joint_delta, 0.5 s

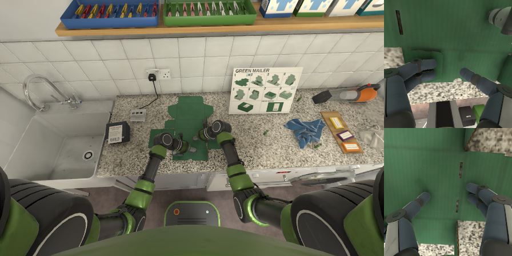R joints -11 4 86 39 -76 82, 526 -70 21, 28 1 -96, 14 -99 3, 71, tips 0 -44 145, 12 43 146, -12 46 145. L joints -14 -5 94 46 -75 95, 434 38 15, 10 -13 -99, -1 -99 13, 40, tips 0 29 130, 12 -28 131, -12 -29 130. Torso joints 816. Base. Head 0 60. Camera 95 1 895, 50 0 -86, 0 -100 0

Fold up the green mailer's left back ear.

R497499479494513498499t500500501i500500500m500497501 L630601503519298528501t500500500i500501500m500501501 T499 B500500500
